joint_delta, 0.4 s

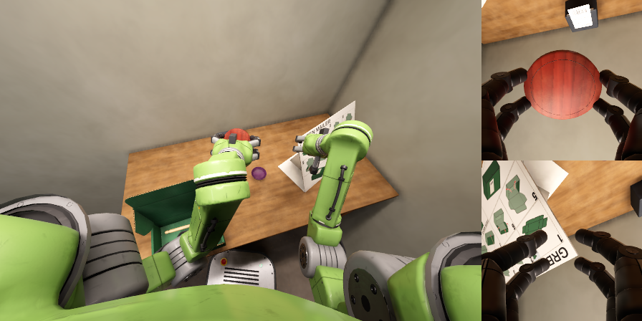R joints 3 -26 70 99 55 -136 -30, 512 -203 280, 58 3 -81, 12 98 13, 29, tips 18 -23 147, 18 23 147, -18 22 147, -18 -22 147. L joints -50 -30 72 116 15 -144 -16, 417 46 390, 81 0 -59, 0 100 0, 76, tips 19 47 147, 18 -44 146, -18 -44 146, -18 46 146. Torso joints 726. Base. Camera 106 8 761, 56 5 -83, 9 -100 0

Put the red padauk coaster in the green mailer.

R502503498497501502497501i500500500m500500500r500500500 L501504499495500502499485t500487499i500524497m500523497r500473496 B394540630
